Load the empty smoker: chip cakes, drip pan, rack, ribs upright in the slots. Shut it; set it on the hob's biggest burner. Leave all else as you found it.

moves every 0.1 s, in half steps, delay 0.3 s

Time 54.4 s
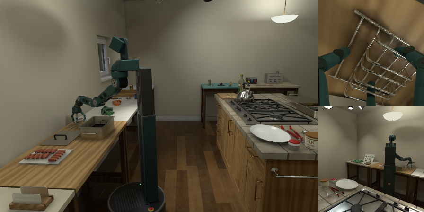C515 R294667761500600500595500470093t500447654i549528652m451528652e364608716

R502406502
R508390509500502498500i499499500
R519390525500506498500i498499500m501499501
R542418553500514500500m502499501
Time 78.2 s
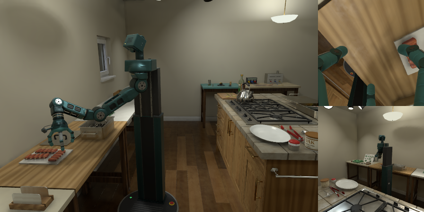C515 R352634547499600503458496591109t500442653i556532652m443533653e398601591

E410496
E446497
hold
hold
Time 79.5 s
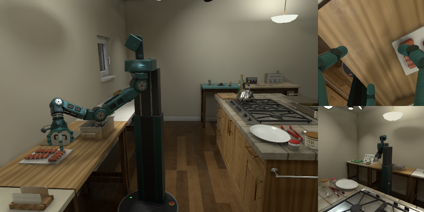C515 R349634547494600504459494591109t500442653i556532652m443533653e398601591

R434508535506496558500
R442510544506494560500
R450510550504494560500
R458508556503494562500
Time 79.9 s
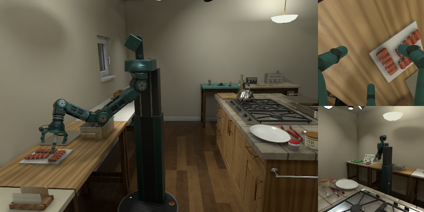C515 R335635551461592507464478591109t500442653i556532652m443533653e401607593

R463508561503494562500
R471510569504496560500
R481512573502496560500
R491512574502498554500
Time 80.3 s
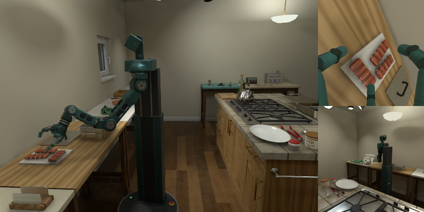C515 R323636562426566506473461588109t500442653i556532652m443533653e410622600

R501510570502500548500
R508506556501502536500
R510504538501502524500
R505502520502502512500
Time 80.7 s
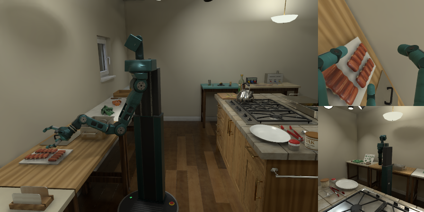C515 R319637577405532505489452587109t500442653i556532652m443533653e426636612

hold
hold
hold
hold
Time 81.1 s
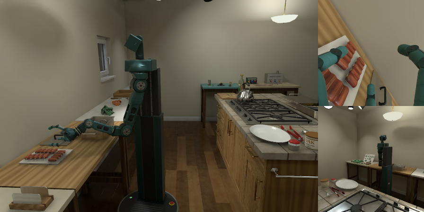C515 R321638584402517506497450587109t500442653i556532652m443533653e435640618

hold
Rt500497500i503502500m498501500
Rt500485499i512507498m488507498
Rt500467494i525515493m475515493
Rt500458485i531518487m471517488
Rt500468485i527515486m474515486
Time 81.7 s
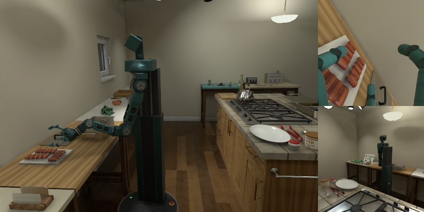C515 R321638584402517507497450587113t500440653i558533652m442533653e435640618

Rt500482489m484509490
hold
hold
Rt500499498
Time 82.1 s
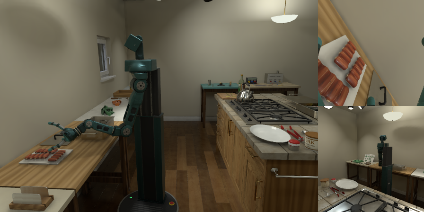C515 R321638584402517507497450587148t500400642i591552640m410552641e435640618

R500502500t500506504i498499501m502499501
R500518500t500506505i495497503m505497503
R500538500t500502501i498499501m502499501
R500560500t500505502i492496505m508496505
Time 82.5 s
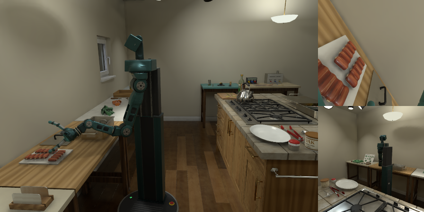C515 R321638584402517507497450587148t500392636i594554638m406554638e435640618

R500570500t500501501i498499501m502499501
R500568500t500504502i493496505m507496505
R502556500t500499501i501501499m499501499
R502540500t500499500
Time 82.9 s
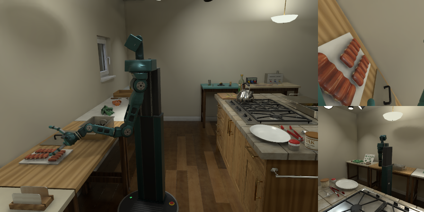C515 R320647584402518507497450587148t500398640i588551641m412551641e437641619

R500528500
R500516500
hold
hold
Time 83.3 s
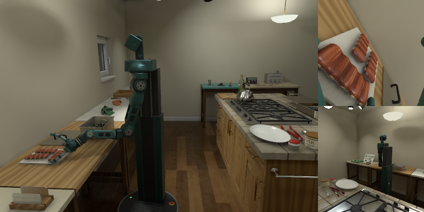C515 R321658584402517507497450587148t500398641i587550642m412551641e438642620

hold
Rt500507506i494497506m506496506
Rt500519511i483490509m517490509
Ri483490509m517490509
Rt500526511i482490508m504498504
Rt500526511i482490506m516491508
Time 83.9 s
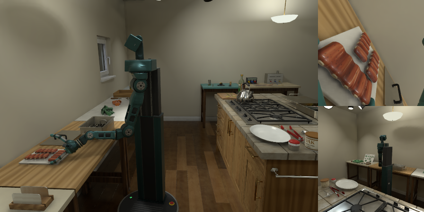C515 R321659584402517507497450587148t500399642i587550642m413550642e438642620

Rt500526509i482490504
Rt500527508i482489503
Ri482489501
Rt500524506i482490500
